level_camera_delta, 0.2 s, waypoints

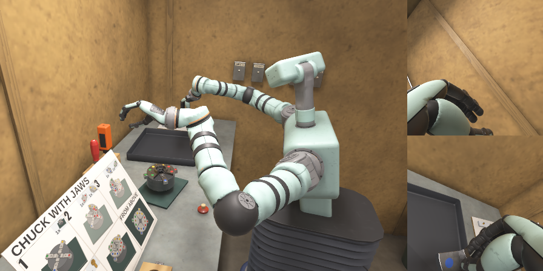R -66 484 1317, 0 100 -1, -65 1 76, 4, tips 13 31 105, 18 48 105, 4 48 105. L -199 293 720, -81 58 12, 59 81 9, 20, tips 13 -23 105, 17 -56 105, 3 -55 105. Base. Camera 678, 2 41 91, 100 -6 0

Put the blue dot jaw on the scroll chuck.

R500499498500500500496t501513495i499493498m500495498 L500500498500500500501t500500500 B493550480
